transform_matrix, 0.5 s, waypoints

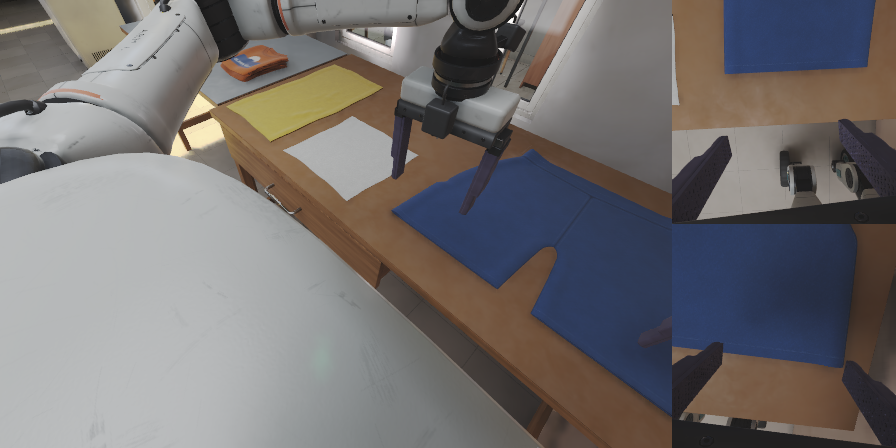R 567 -226 235, 0 0 -100, 0 -100 0, 128. L 460 209 358, 6 -3 -100, 11 -99 3, 115. Base. Head 49 52. Camera 120 56 685, 41 47 -78, 75 -66 0
right matrix: 1.000 0.000 0.000 0.567 0.000 -1.000 0.001 -0.226 0.000 -0.001 -1.000 0.235; gripper: 0.128
left matrix: 0.992 0.115 0.058 0.460 0.116 -0.993 -0.026 0.209 0.055 0.033 -0.998 0.358; gripper: 0.115
base: 0.000 0.000 0.000
head: 0.848 0.899

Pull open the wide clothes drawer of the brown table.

right matrix: 1.000 0.000 0.000 0.566 0.000 -1.000 0.000 -0.226 0.000 0.000 -1.000 0.236
left matrix: 0.914 0.358 0.191 0.418 0.372 -0.927 -0.044 0.306 0.161 0.111 -0.981 0.331; gripper: 0.104
